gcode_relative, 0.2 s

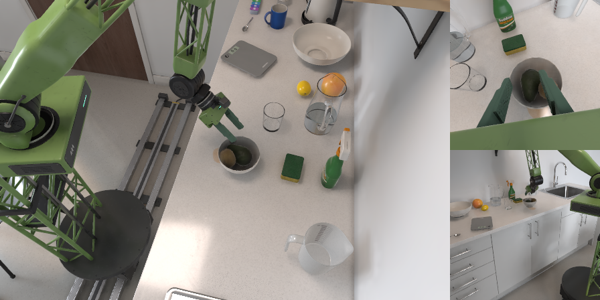R 700 2 142, 63 -38 -68, -46 -89 8, 52. Base. Camera 628 -647 1001, 3 56 -83, 100 -6 -1

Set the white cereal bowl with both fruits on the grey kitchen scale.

G91 G1 X21.7 Y24.4 Z-4.6 A-3.4 B0.8 C5.9 S52.3
